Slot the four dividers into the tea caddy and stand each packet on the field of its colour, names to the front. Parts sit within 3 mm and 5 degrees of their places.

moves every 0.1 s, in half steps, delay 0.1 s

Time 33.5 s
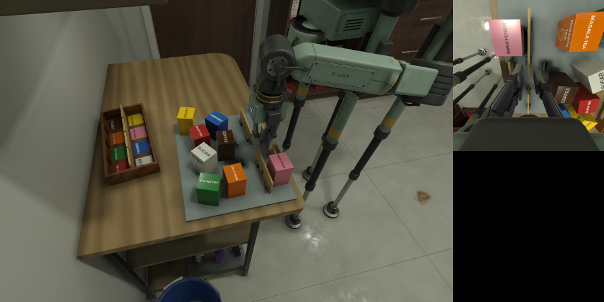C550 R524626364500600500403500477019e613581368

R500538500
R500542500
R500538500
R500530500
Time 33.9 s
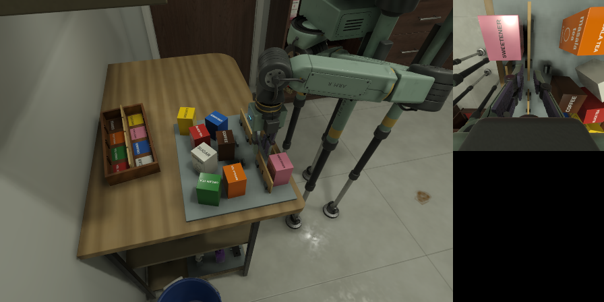C550 R524633364500600500403500477019e614584368

R500516500
hold
hold
R500500500500500500481
hold
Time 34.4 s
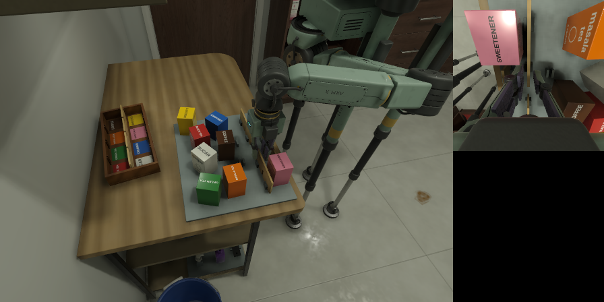C550 R524638364500600500403500477019e614586367

hold
hold
hold
hold
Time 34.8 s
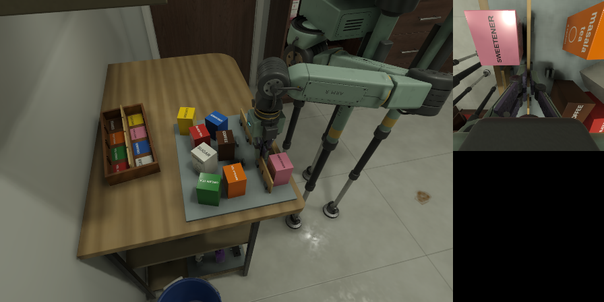C550 R524638364500600500403500477004e614586367

hold
hold
R500476500
R498450500
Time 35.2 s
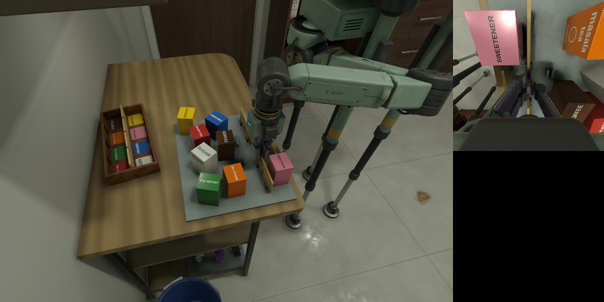C550 R524637364500600500403500477004e614586367

R492426500
R478414503
R448424506500504500500
R417446510500510500500
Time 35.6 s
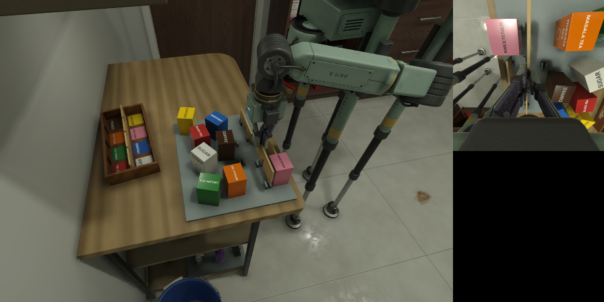C550 R521620365500600500403500478004e607577366

R399470511500528498500e398472463
R393488511500546500500e391486465
R389496511500556502500
R391500511500556502500
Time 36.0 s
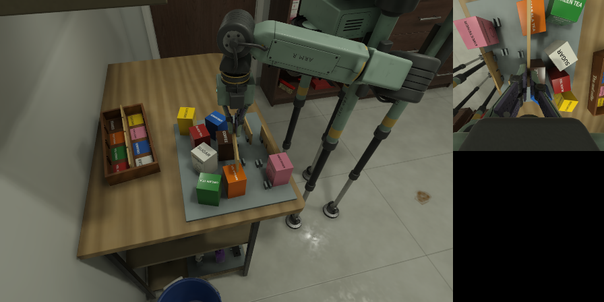C550 R499614367501600501400501503004e583573358

R391502513498556502500
R389502513498558502500
R389500513500558502500
R391502511500556502500
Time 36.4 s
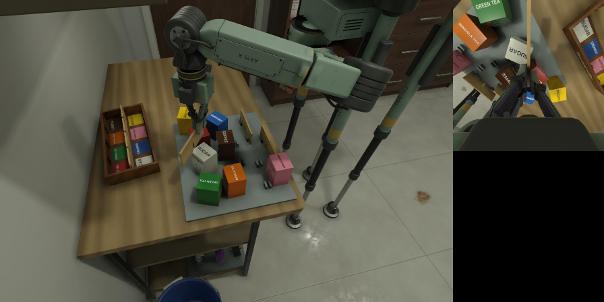C550 R475614370501600501410501545004e557575356

R391502511498556502500
R393502511498554502500
R391506511500556502500
R397516509500554502500
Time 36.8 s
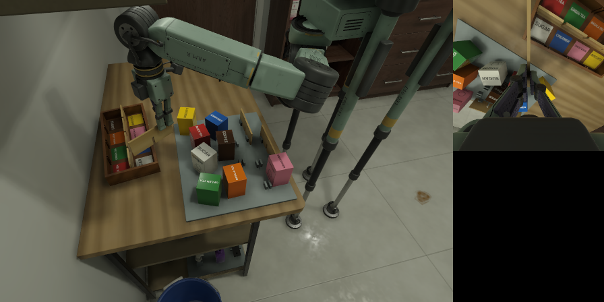C550 R454614372501600501432500574004e539577359

R422530506498546504500
R450540504498536504500
R480534501500518502500
R494526500500506500500
